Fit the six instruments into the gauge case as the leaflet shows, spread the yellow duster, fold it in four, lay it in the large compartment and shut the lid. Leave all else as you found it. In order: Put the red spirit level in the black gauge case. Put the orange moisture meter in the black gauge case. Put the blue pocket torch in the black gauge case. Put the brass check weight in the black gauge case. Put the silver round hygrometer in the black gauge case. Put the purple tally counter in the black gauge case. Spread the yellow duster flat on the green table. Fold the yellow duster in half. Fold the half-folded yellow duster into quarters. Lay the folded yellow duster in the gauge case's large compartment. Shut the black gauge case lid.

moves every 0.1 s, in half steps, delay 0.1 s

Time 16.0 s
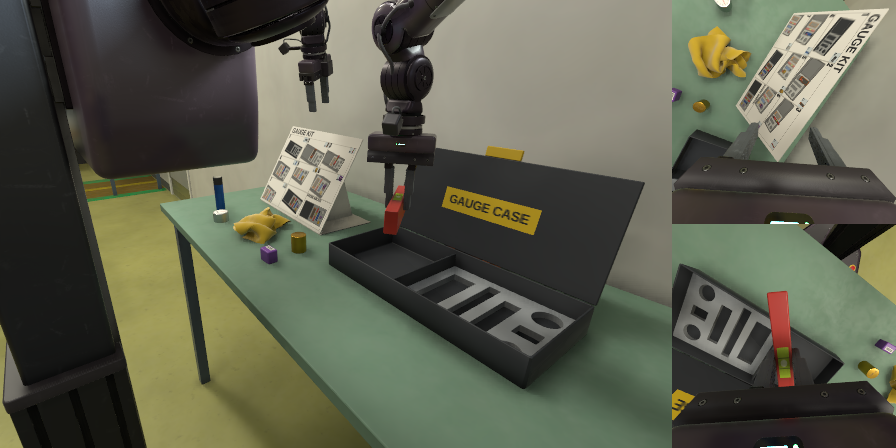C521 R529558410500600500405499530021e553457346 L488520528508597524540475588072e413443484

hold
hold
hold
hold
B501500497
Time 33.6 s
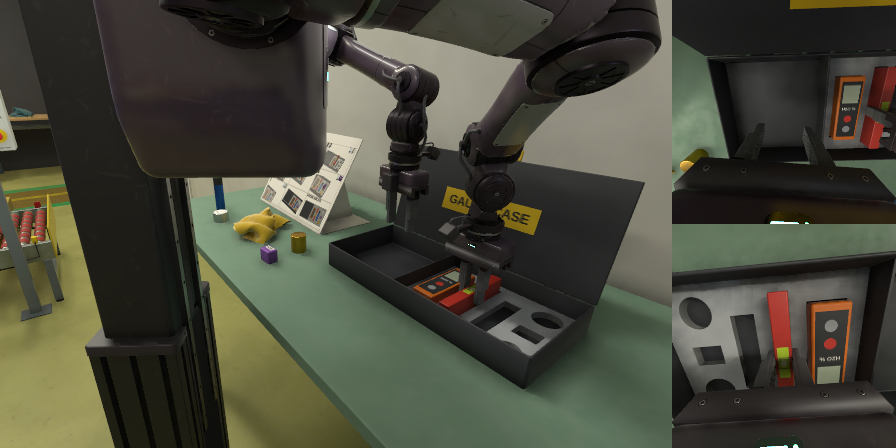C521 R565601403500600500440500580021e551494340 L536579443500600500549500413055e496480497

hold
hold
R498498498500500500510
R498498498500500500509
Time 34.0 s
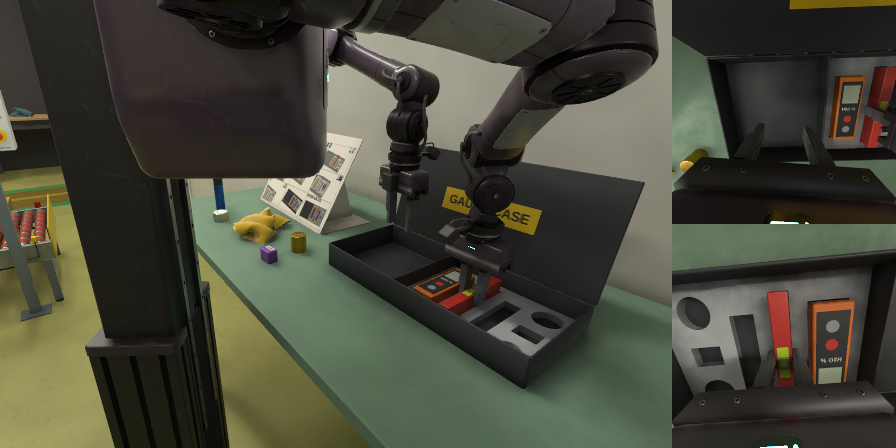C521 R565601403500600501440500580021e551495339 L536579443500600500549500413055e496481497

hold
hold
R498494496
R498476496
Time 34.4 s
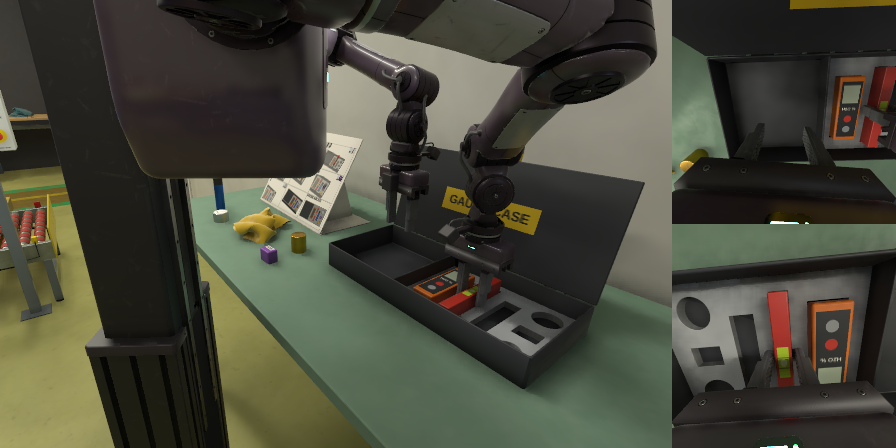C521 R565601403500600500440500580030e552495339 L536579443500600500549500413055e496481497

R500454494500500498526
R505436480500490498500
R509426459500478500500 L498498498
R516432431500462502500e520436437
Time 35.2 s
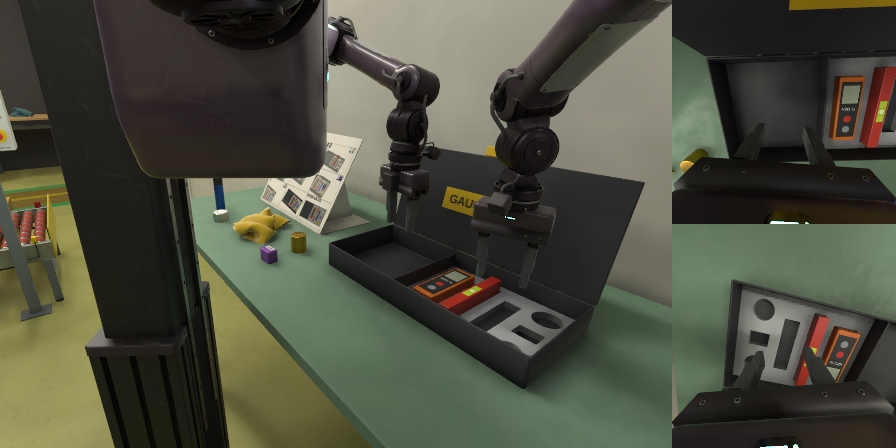C521 R571578381501600501412500548056e557473313 L536579443500600500549500413055e496480497

R522454404498444500500
R520456411498448500500e482448433
R519460421500456500500e480456443
R514470437500466500500e483470457
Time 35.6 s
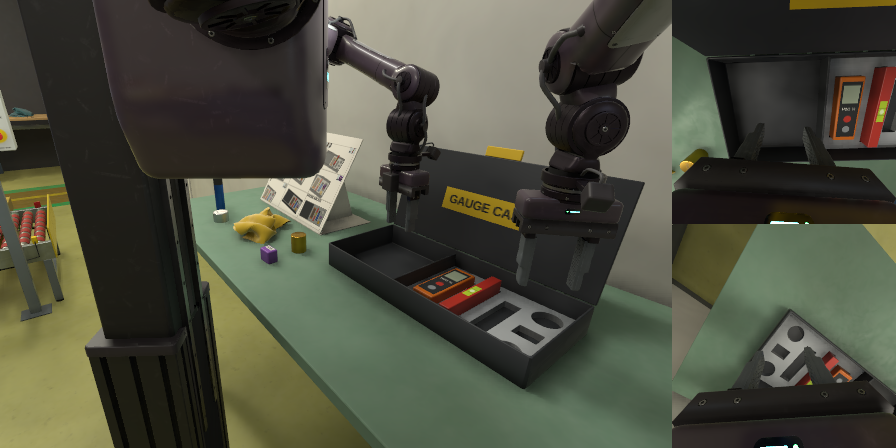C521 R576569361501600501400501510056e553462297 L536579443500600500549500413055e496480497

R509480455500476500500
R504490476498488500500
R501496492498496500500
hold
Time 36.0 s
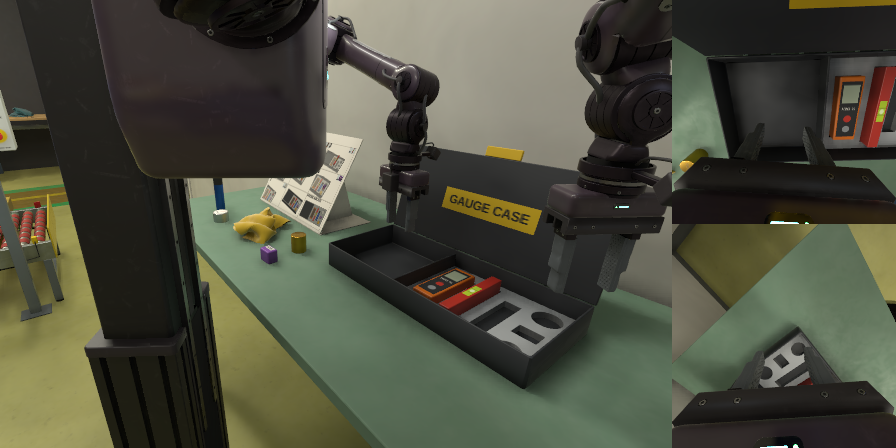C521 R578565353500600501400500495056e551459293 L536579443500600500549500413055e496480497

hold
hold
B496502506
B489506517
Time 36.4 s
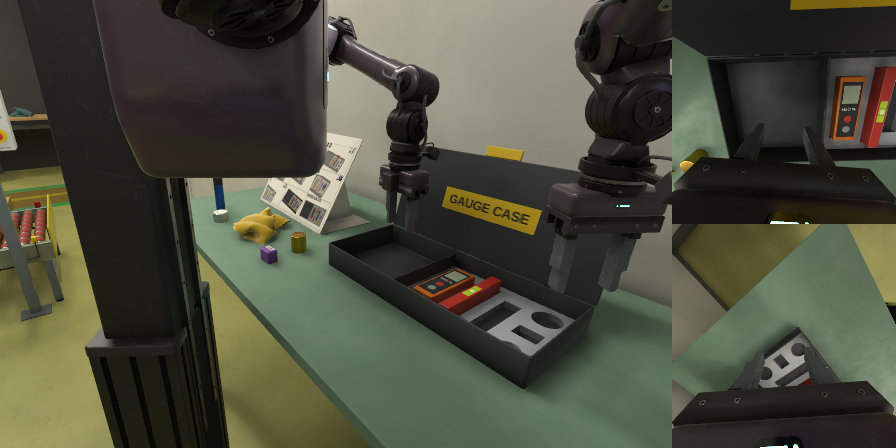C521 R578565354500600500400500494056e551459294 L536579443500600500550500413055e495480497

R494498500 B481511529
B474515540
B468519550
B462521559
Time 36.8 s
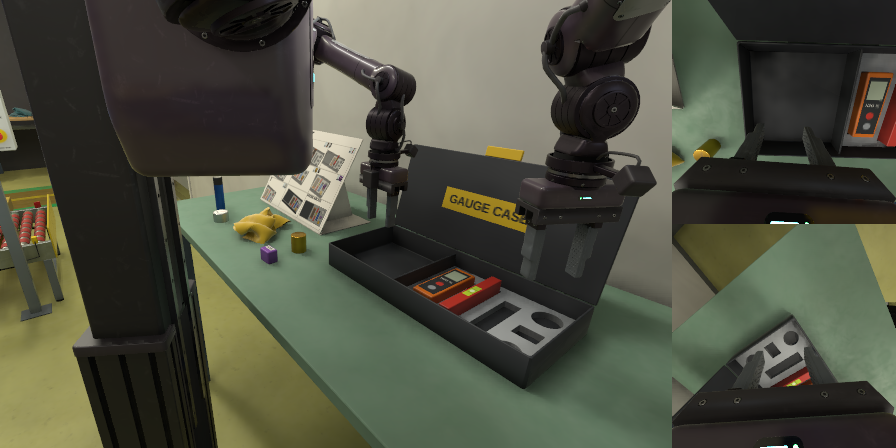C521 R570565369500600501401500485056e548459310 L519579454500600501558500418055e468480506

B457523566
B454525572
B452526575
B450526577
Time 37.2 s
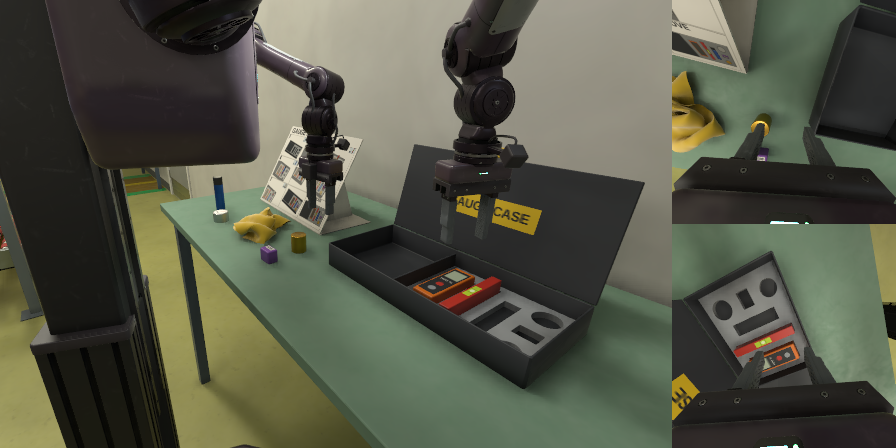C521 R547565401500600500406500465056e537459339 L479579473500600500574500432055e417480513

B450526576
B452525574
B455524570
B459522564
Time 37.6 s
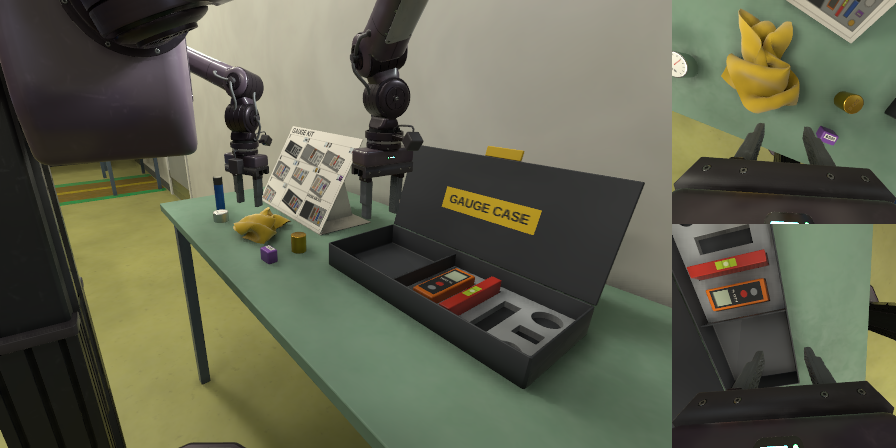C521 R514565428500600500417501444056e520459365 L432579483500600500587500451055e364480508

B464520556
B470516547
B476513536
B484509525
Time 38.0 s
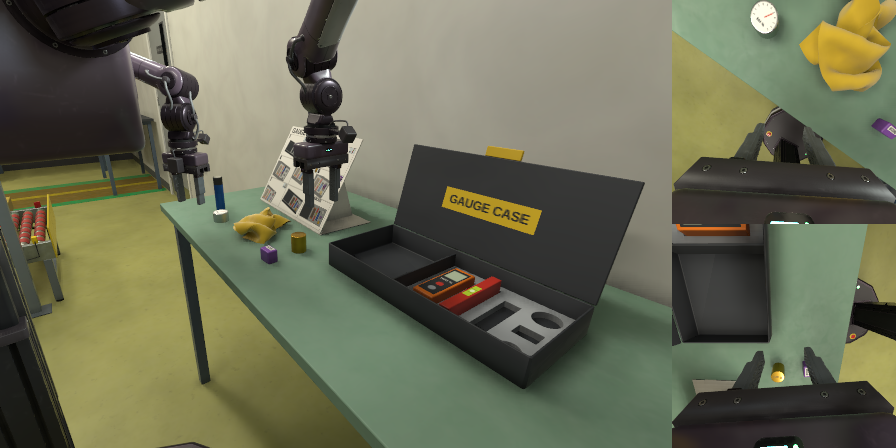C521 R488565443500600500427501431056e505459380 L398579484500600500594500466055e331480498

B492505513
hold
hold
hold
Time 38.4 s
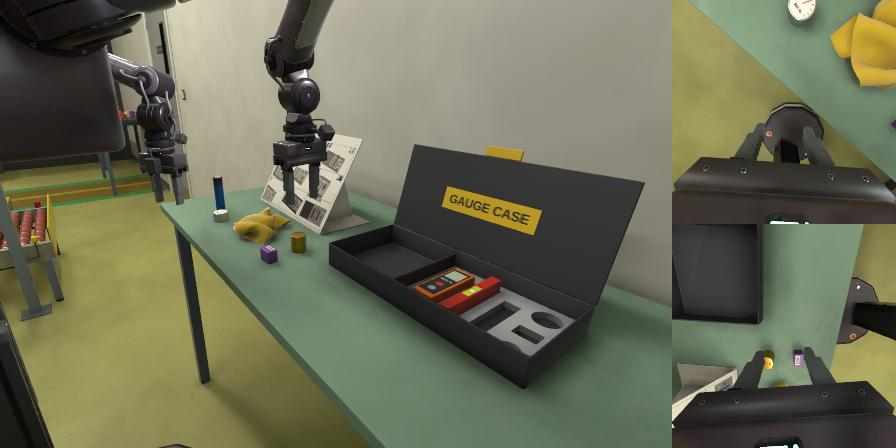C521 R482565445500600500430500429056e503459383 L391579483500600500595500469055e326480497

hold
hold
hold
hold
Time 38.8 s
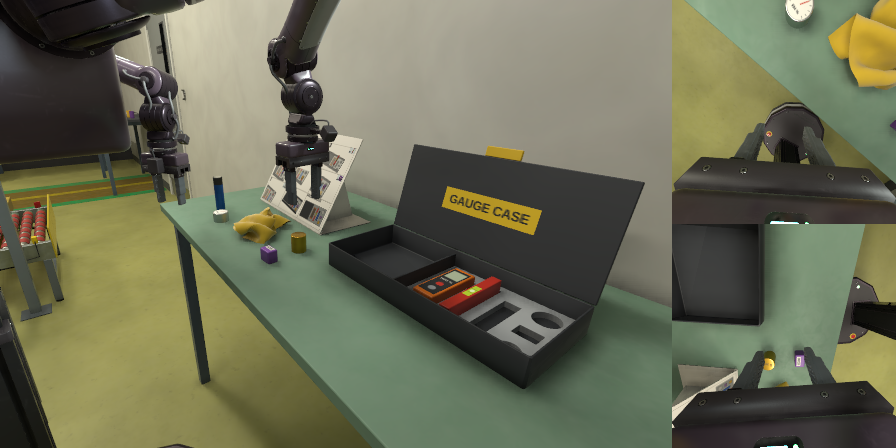C521 R482565445500600501430501429056e503459383 L391579483500600500595500469055e325480496

R502500498
hold
hold
L501492520
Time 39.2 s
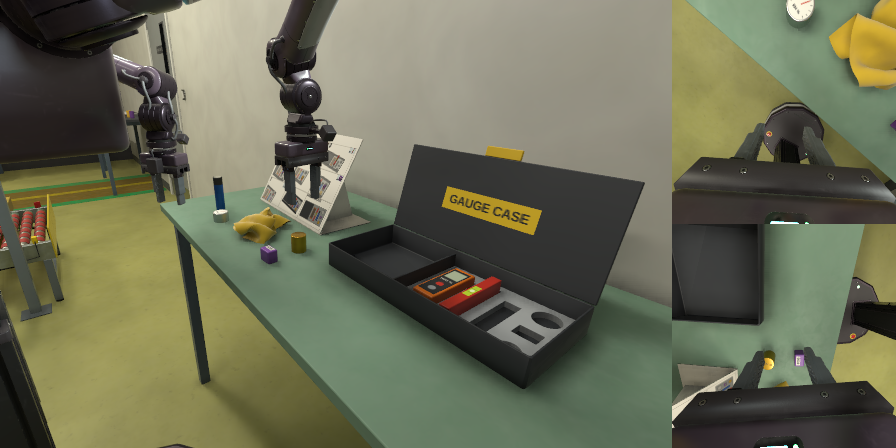C521 R482565445500600500430500429056e503459383 L391579483500600500595500469055e325480496

L505484548
L509476576500502500500
L512470597
L515466607500502500500
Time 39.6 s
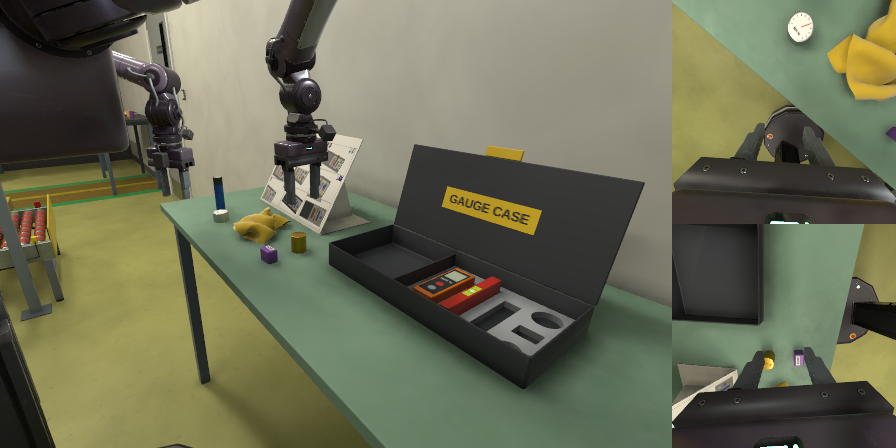C521 R482565445500600501430501429056e503459383 L392575496500600500595500468055e324479496

L515464611
L515464613500504500500e537478516
L515466611e549474519
L515464613502502500500
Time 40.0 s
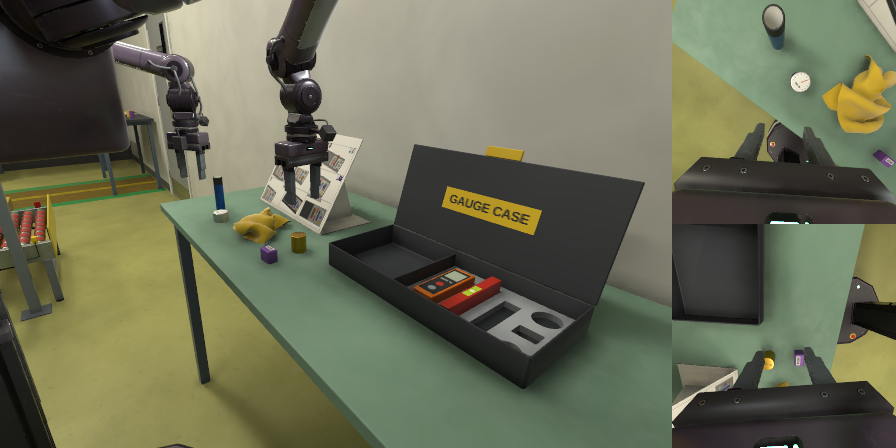C521 R482565445500600500430500429056e503459383 L396568521500600499594500466055e331475499

L513466609502502500500
L513474603
L512486591502502500500
L508510556
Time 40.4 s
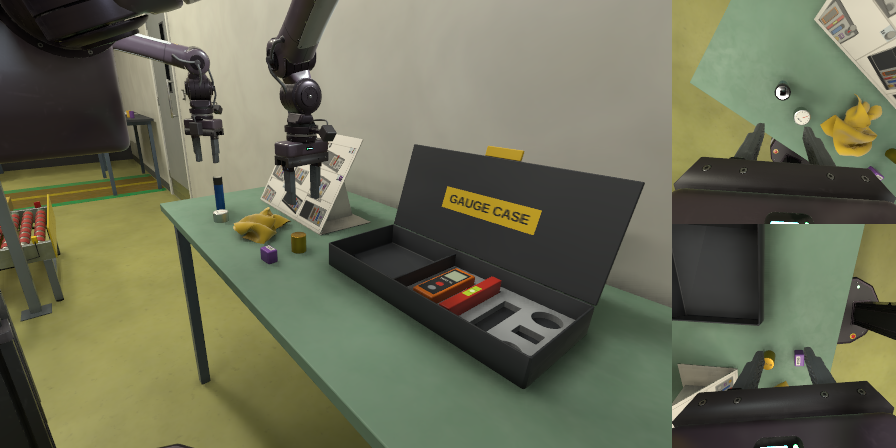C521 R482565445500600500430500429056e503459383 L399562545500600499594499465055e344472502

L503530520
L498524500
L498506496
hold
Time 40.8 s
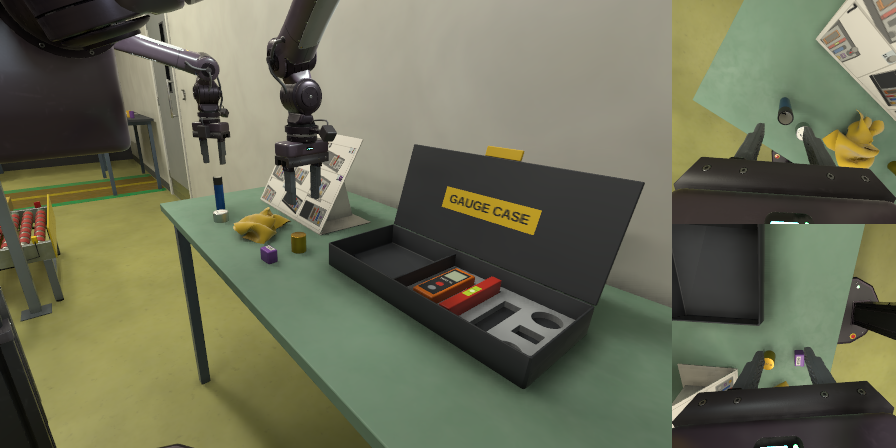C521 R482565445500600500430500429056e503459382 L400567551500600500593500464055e347474503

hold
hold
hold
L502520498
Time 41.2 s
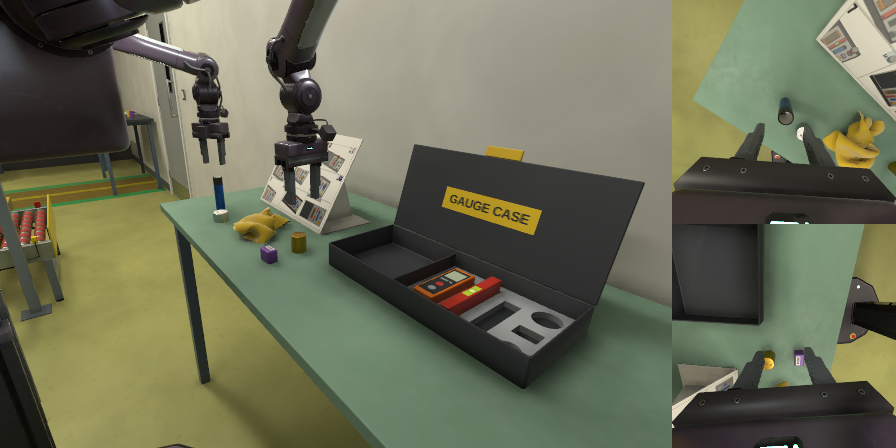C521 R482565445500600501430500429056e503459382 L400567550500600500593500464055e347474503

L504544498500500502500
L506560498
L504564498
L500554498
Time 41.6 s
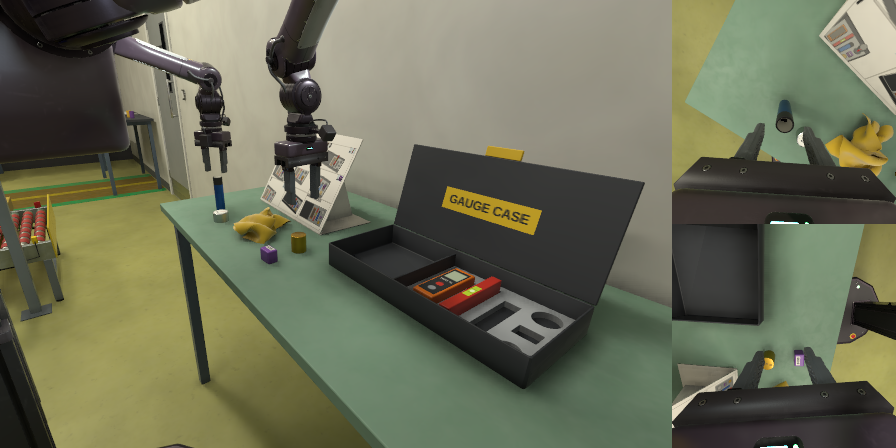C521 R482565445500600500430500429056e503459382 L401577551499600500593501464055e351479504

L500538496502500500460
L500516496502500500460
L500502496500500498460
L500496496500500498460
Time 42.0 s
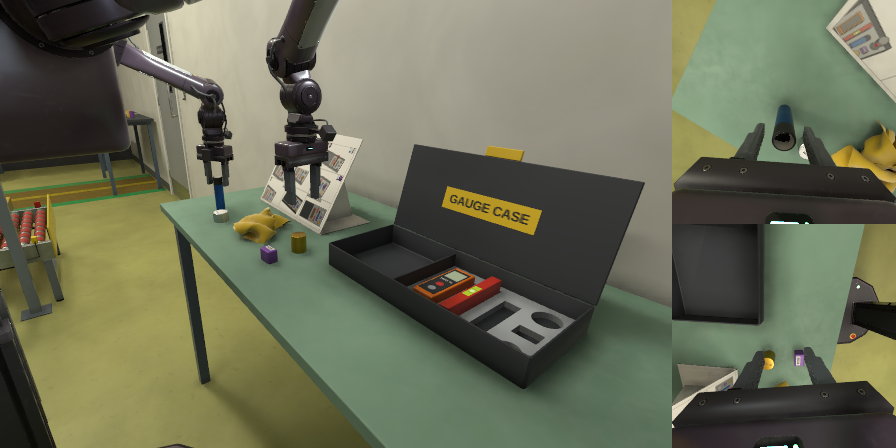C521 R482565445500600500430500429056e503459382 L401584551499600500593501464044e352481504

L498498496500500500464
L500498498
hold
hold
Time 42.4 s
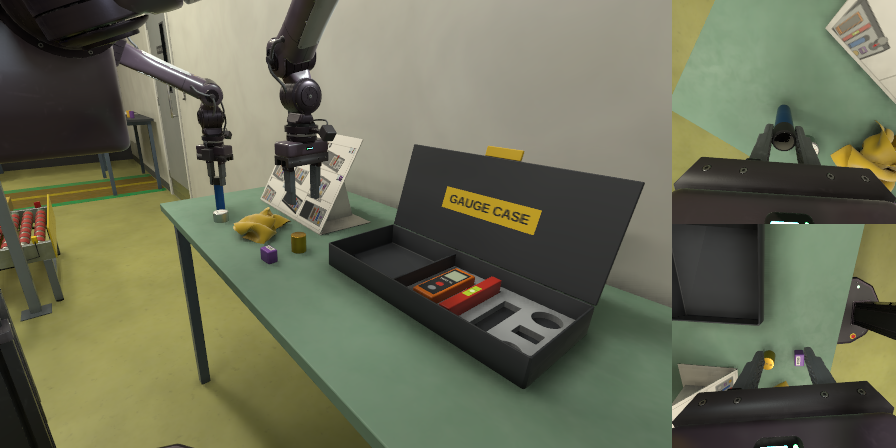C521 R482565445500600501430500429056e503459382 L401584551500600500593500464030e352481504

hold
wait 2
L502474496e504482502
L505448490498502496500
L526424468487506485500
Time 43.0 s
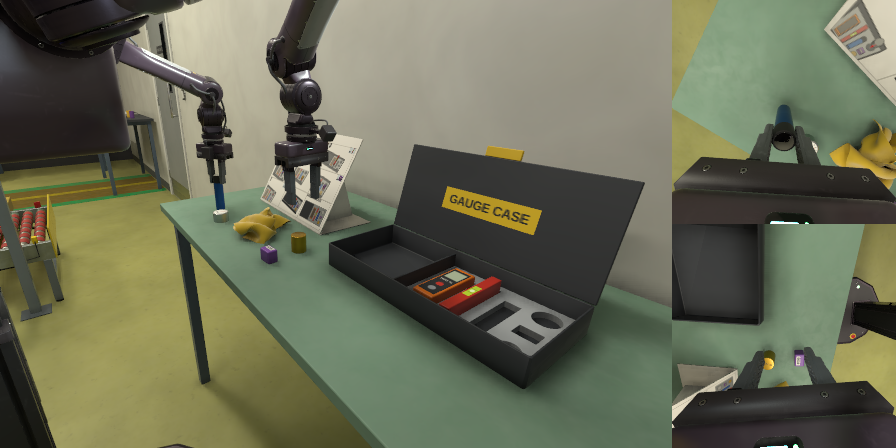C521 R482565445500600500430500429056e503459382 L401579550501600499593499464030e351478504

L546418443476512471500
L569426423467516460500
R498498500 L582444411463516454500
R493496516502500502500 L590474404465516452500
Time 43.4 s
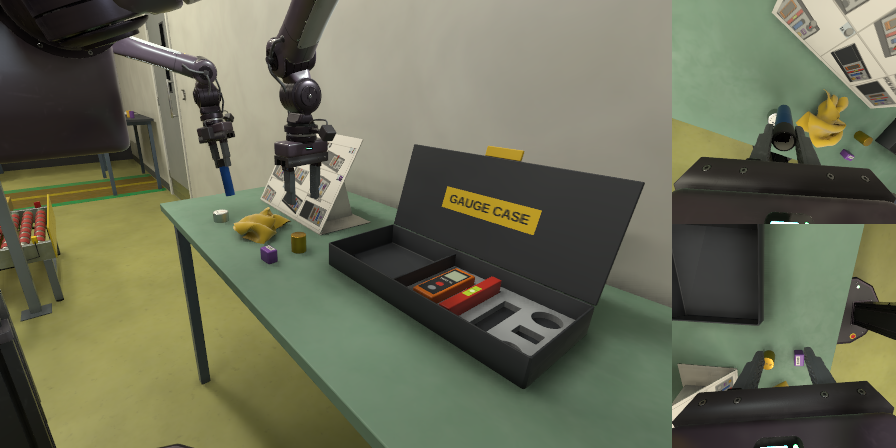C521 R482565445500600501430501429056e503459383 L415564536526594476584466458030e344476503

R482492535506500506500 L590500402469514450500
R472488558509500509500 L590514400469512450500
R465486572511500511500 L590516400471512450500
R459484585513500513500 L588516402471512450500
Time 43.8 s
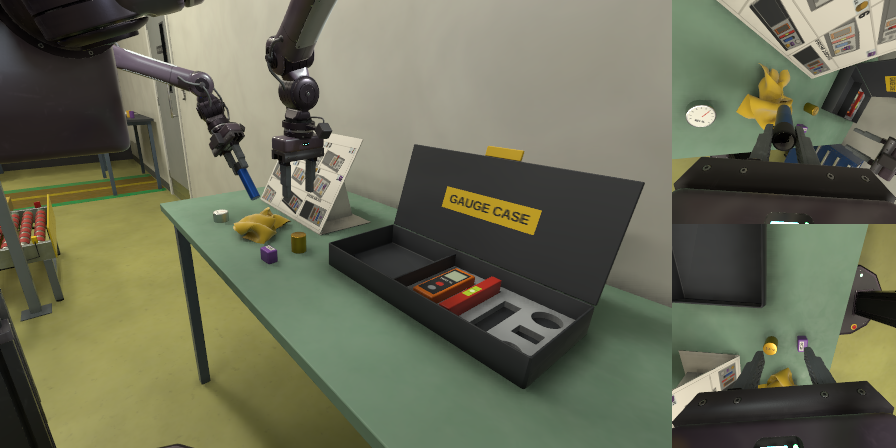C521 R476563458494600506430500429056e500461388 L435567515553571453561430463030e341486502

R458480589515500515500e473514546 L586514402471512450500
R459482583513500513500 L580512407473512454500
R465484572513500511500 L573510415475510457500
R473488554509500509500 L556508434480508465500
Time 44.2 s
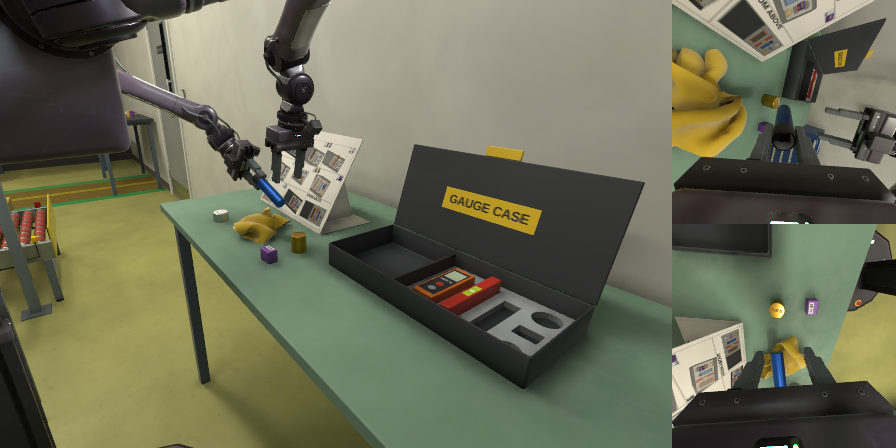C521 R468559477484598515430500429056e495464396 L452570496567539436530408476030e346500501

R482490535506500506500 L539506451486506475500
R491494517 L520502473493502486500
R496496502
hold
